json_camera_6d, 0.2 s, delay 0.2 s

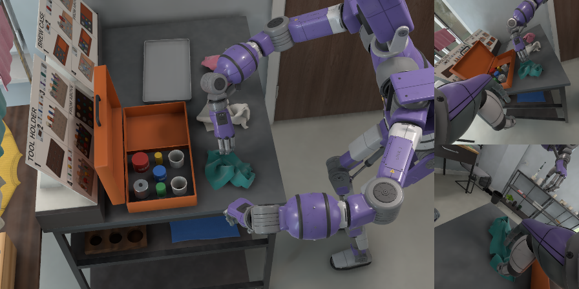R 33 -4 2057, 2 60 80, 24 77 -59, 40, tips 15 19 124, 21 74 125, 4 75 125, -12 75 122. L 78 225 1716, 2 59 81, 60 64 -48, 32, tips 15 -23 124, 21 -70 126, 4 -70 125, -12 -70 122. Base. Camera 2507, -2 -58 -81
{"right": {"position": [0.033, -0.004, 2.057], "rotation": [0.970, -0.204, 0.133, 0.242, 0.771, -0.588], "gripper": 0.040, "thumb": [0.015, 0.019, 0.124], "index": [0.021, 0.074, 0.125], "middle": [0.004, 0.075, 0.125], "ring": [-0.012, 0.075, 0.122]}, "left": {"position": [0.078, 0.225, 1.716], "rotation": [0.802, -0.492, 0.338, 0.596, 0.643, -0.480], "gripper": 0.032, "thumb": [0.015, -0.023, 0.124], "index": [0.021, -0.070, 0.126], "middle": [0.004, -0.070, 0.125], "ring": [-0.012, -0.070, 0.122]}, "base": [0.000, 0.000, 0.000]}

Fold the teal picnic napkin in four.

{"right": {"position": [0.034, 0.018, 2.088], "rotation": [0.970, -0.204, 0.133, 0.243, 0.772, -0.587], "gripper": 0.040, "thumb": [0.015, 0.019, 0.124], "index": [0.021, 0.074, 0.125], "middle": [0.004, 0.075, 0.125], "ring": [-0.012, 0.075, 0.122]}, "left": {"position": [0.078, 0.225, 1.716], "rotation": [0.802, -0.492, 0.338, 0.596, 0.643, -0.480], "gripper": 0.031, "thumb": [0.015, -0.024, 0.124], "index": [0.021, -0.070, 0.126], "middle": [0.004, -0.070, 0.125], "ring": [-0.012, -0.071, 0.122]}, "base": [0.000, 0.000, 0.000]}
